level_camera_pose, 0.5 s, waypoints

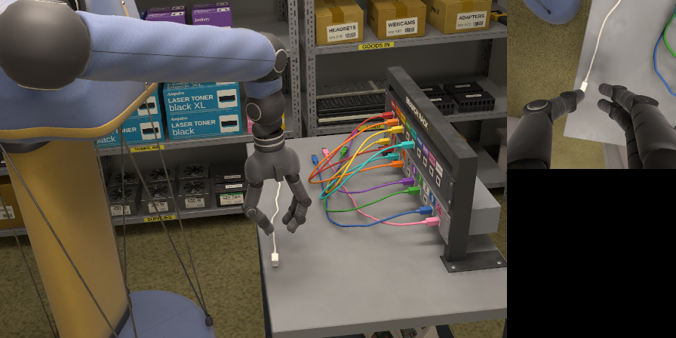R 3 711 1033, 5 100 -4, 96 -4 27, 23, tips 0 -24 177, 15 21 178, -15 22 178. Base. Camera 802, -3 49 87, 100 7 0
R501678508505600496596496527023t500500500i500500500m500500500 B500500500

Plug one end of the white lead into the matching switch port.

R497688507500600497600500496023
